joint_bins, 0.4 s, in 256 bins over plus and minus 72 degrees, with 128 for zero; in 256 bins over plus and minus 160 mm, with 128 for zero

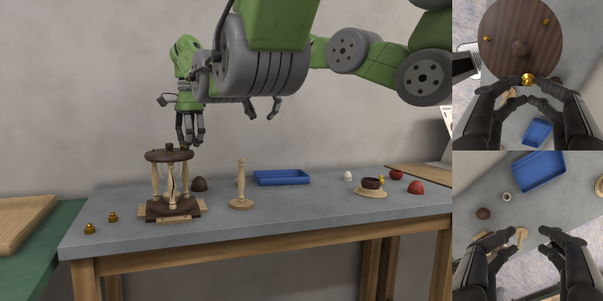R joints 0 2 97 16 115 154 -101, 543 -195 262, 0 0 -100, -80 -60 0, 37, tips 18 -27 147, 18 26 147, -18 26 147, -18 -26 147. L joints -18 30 42 39 58 -145 -113, 610 22 187, 0 0 -100, 99 -15 0, 18, tips 18 17 147, 18 -17 146, -18 -7 143, -18 7 143. Torso joints 816. Base. Camera -131 440 334, 79 -58 -20, -60 -80 -1

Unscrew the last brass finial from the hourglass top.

128 127 128 129 128 128 128 75 128 128 128 128 128 128 128 128 128 128 128 128 130 133 130 114 119 140 205 8 128 128 128 128 128 128 128 128 128 128 128 128 130 128 128 128
